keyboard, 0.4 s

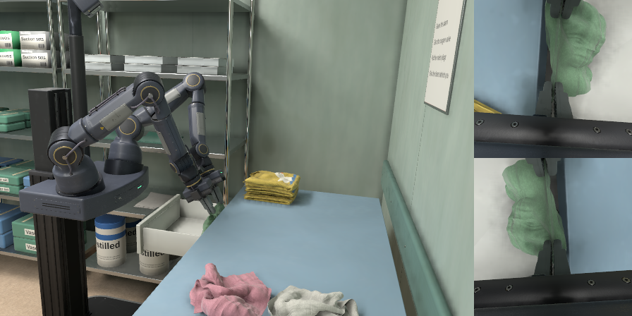R -80 562 1425, 52 86 3, 84 -50 -23, 2. L -52 562 1528, 42 85 -30, -84 49 22, 4. Base. Camera 1409, 1 24 97, 100 -3 0

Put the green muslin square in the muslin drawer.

R> a30 f9 w8 x2 L> a31 f9 w9 z2
